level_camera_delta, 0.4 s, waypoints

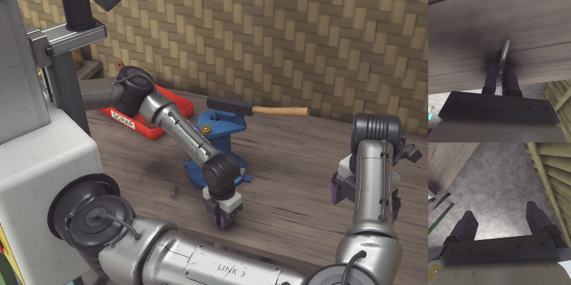R 243 726 710, 0 100 0, 62 0 -79, 94. L -18 1068 1026, 0 100 1, 73 0 -68, 15. Base. Camera 1083, -3 62 79, 100 4 0

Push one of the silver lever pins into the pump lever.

L500485501500500500492 B500500500
